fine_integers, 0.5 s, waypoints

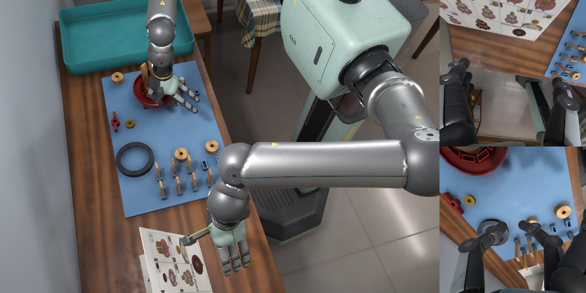R 500 -168 192, 2 -1 -100, -86 52 -3, 18, tips 0 -18 145, 23 102 129, 0 17 146, -23 102 129. L 533 359 347, 0 0 -100, 0 -100 0, 126, tips 0 76 145, 23 -74 147, 0 -74 147, -23 -74 147. Base. Camera 664 556 1183, -23 -44 -87, -91 40 4
49968,-16836,19190,-15368,27212,-331,1773,0,-1848,14486,2303,10217,12912,0,1695,14649,-2303,10247,12936,53257,35866,34683,-31411,-11,27,12610,0,7573,14487,2303,-7407,14654,0,-7407,14654,-2303,-7407,14654,0,0,0

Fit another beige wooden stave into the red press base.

48851,1471,14518,-20001,22715,-1695,2060,0,-1918,14484,2303,10193,12917,0,1800,14650,-2303,10195,13011,53219,35960,34653,-31414,-10,24,12610,0,7573,14487,2303,-7407,14654,0,-7407,14654,-2303,-7407,14654,3,4,3
